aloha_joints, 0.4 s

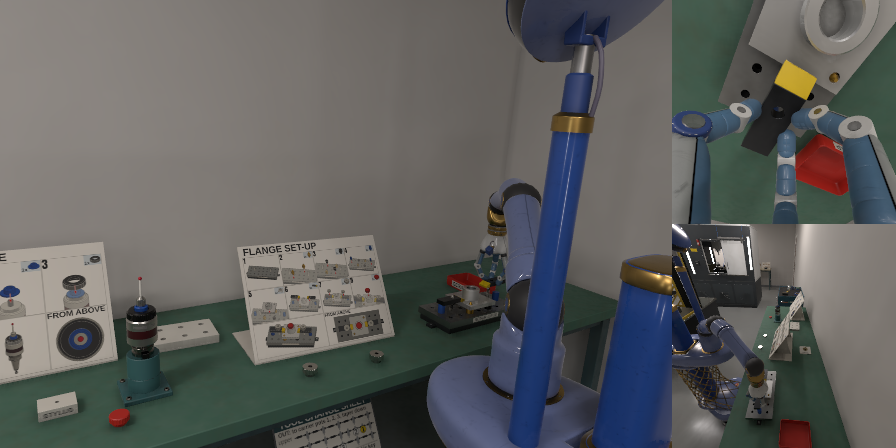R joints 43 55 0 52 0 73 -42, 515 -420 118, 1 0 -100, 100 -2 1, 25, tips 0 -31 147, 13 9 144, -11 9 143. Torso joints 586. Base. Camera -517 850 641, 82 -53 -23, -53 -85 5
[0.750, 0.964, 0.006, 0.900, -0.002, 1.271, -0.729, 0.17, 0.000, -0.031, 0.147, 0.013, 0.009, 0.144, -0.011, 0.009, 0.143, 0.586, 0.000, 0.000, 0.000]

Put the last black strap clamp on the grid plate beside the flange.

[0.747, 0.977, 0.007, 0.879, -0.002, 1.286, -0.727, 0.07, 0.000, -0.010, 0.139, 0.016, -0.003, 0.142, -0.013, -0.005, 0.140, 0.586, 0.000, 0.000, 0.000]
